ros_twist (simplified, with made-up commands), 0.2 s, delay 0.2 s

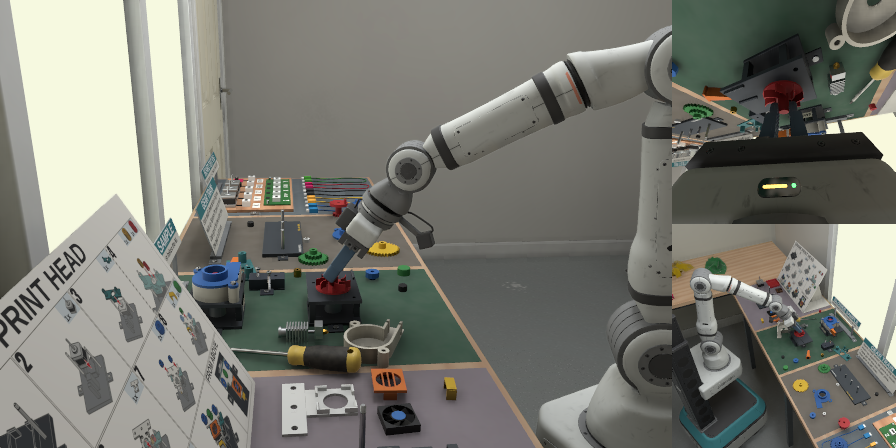R 427 -331 880, 41 -36 -84, 66 75 0, 14. Camera 813 446 1244, -43 -85 -31, -90 44 1

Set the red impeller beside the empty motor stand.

twist: {linear: {x: -0.002, y: 0.001, z: 0.001}, angular: {x: 0.00, y: 0.00, z: 0.00}}
gripper: {position: 0.028}
